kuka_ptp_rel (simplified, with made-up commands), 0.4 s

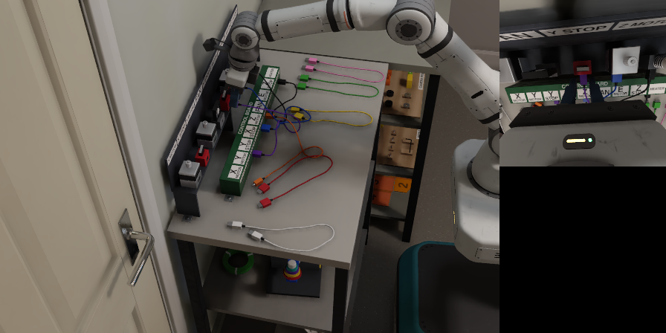R joints 4 38 70 0 61 1, 742 -53 121, 20 -2 -98, -10 -99 0, 23. Torso joints 400. Base. Camera 438 1260 1314, 14 -66 -73, -99 -15 -6

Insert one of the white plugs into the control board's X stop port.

PTP_REL {A1 -6.50, A2 -1.67, A3 1.52, A4 -1.35, A5 0.68, A6 6.11}
